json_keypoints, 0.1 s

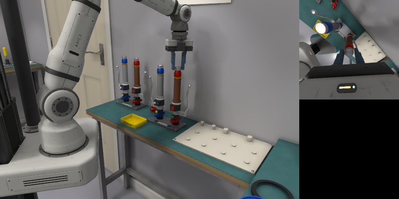R 539 213 291, -1 0 -100, 100 -6 -1, 33. Camera 223 -719 499, 18 92 -35, 98 -20 0
{"arm": {"points": [540.1, 212.5, 410.7, 512.9, 214.5, 290.9, 565.5, 211.1, 290.6]}}

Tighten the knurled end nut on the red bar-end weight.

{"arm": {"points": [540.2, 212.8, 410.4, 515.6, 201.3, 290.6, 563.1, 223.9, 290.2]}}
